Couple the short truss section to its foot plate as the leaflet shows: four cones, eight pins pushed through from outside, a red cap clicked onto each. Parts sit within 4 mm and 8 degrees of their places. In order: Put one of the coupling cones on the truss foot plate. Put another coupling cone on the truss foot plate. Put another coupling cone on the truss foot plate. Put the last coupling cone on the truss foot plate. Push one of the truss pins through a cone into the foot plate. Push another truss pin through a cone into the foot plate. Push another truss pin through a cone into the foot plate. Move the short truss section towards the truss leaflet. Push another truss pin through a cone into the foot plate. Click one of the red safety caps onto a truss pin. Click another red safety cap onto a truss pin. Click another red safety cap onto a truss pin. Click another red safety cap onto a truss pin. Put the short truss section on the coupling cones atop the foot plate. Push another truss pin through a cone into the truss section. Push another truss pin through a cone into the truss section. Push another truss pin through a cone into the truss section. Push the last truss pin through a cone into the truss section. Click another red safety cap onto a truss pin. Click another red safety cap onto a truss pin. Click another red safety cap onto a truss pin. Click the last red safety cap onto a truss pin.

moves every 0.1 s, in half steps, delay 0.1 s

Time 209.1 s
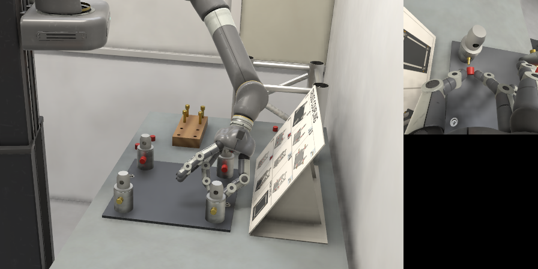C524 R516678565469573440405474518014t500480676i530605671m500517677r470605671e492557659

hold
hold
R506500497500506500500
R510500494497510501500
R507500495497508501500
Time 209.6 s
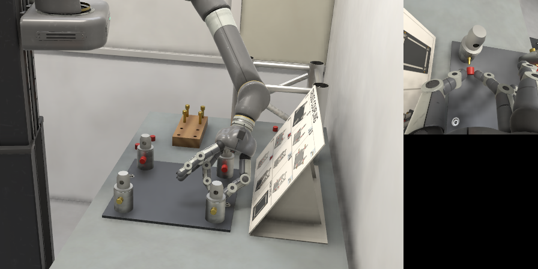C524 R517678565467573440406474521014t500480676i530607670m500517677r470607670e492557659

hold
R500498500
hold
hold
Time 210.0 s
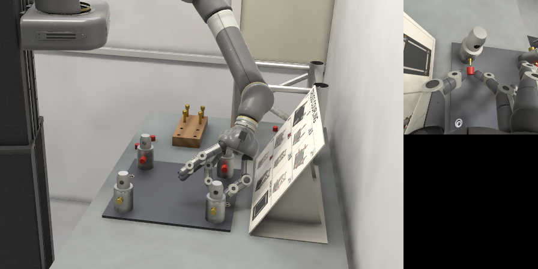C524 R518678565465573441406474523014t500480676i530607670m500517677r470607670e493558657

R499500497
R497500494
R498500492503500499500
R498500492
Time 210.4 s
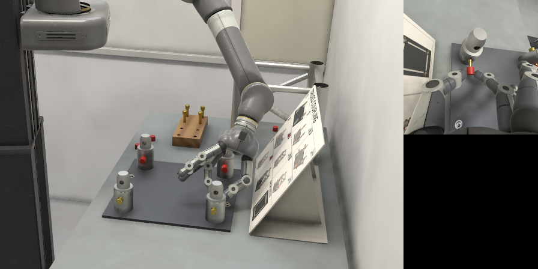C524 R517678564465573441406474523014t500480676i530607670m500517677r470607670e493558657

R498500492500500500500
R499500490
R500500488
R499500490
